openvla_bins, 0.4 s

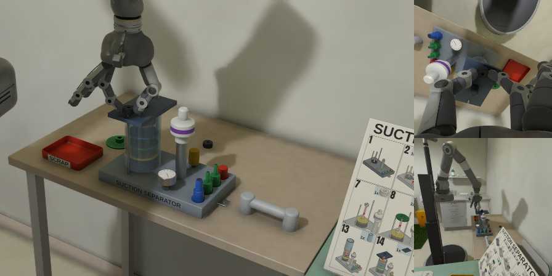R -178 -76 1325, -6 88 47, -98 -13 12, 21, tips 0 -24 175, 30 116 164, 0 20 177, -30 112 168. Base. Camera 782, 6 -88 -47

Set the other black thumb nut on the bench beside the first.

128 126 127 131 81 103 10 128 128 128 128 120 133 128 128 128 128 125 129 128 128 128
